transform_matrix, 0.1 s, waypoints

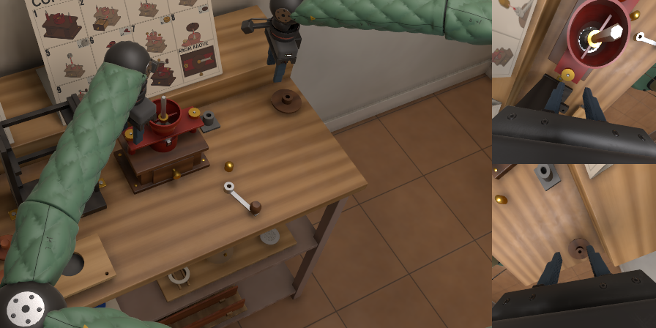R 917 33 930, 0 0 -100, 99 -12 0, 48. L 795 430 969, 0 0 -100, -88 -47 0, 36. Camera -17 624 2065, 49 -30 -82, -36 -93 12
right matrix: 0.125 0.992 -0.001 0.917 0.992 -0.125 -0.003 0.033 -0.003 0.000 -1.000 0.930; gripper: 0.048
left matrix: 0.467 -0.884 -0.001 0.795 -0.884 -0.467 0.003 0.430 -0.003 -0.001 -1.000 0.969; gripper: 0.036

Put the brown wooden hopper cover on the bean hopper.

right matrix: 0.162 0.987 -0.002 0.918 0.987 -0.162 -0.002 0.003 -0.002 -0.001 -1.000 0.889
left matrix: 0.470 -0.883 -0.003 0.754 -0.883 -0.470 0.002 0.442 -0.003 0.002 -1.000 0.983
